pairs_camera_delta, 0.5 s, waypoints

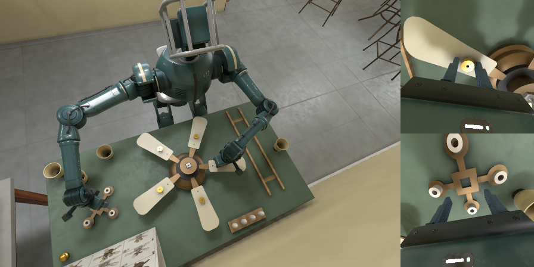R -476 316 865, -11 42 90, -92 -39 7, 74. L 112 158 952, -11 42 90, -94 26 -23, 37. Base. Camera 1024, 11 -42 -90

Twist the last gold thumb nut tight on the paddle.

R: position x=+0 y=+0 z=+0 | L: position x=+1 y=+0 z=-1 rotation rx=+7.1 ry=-27.6 rz=-59.8 | base forward=+0 left=+0 turn_left=+0.0
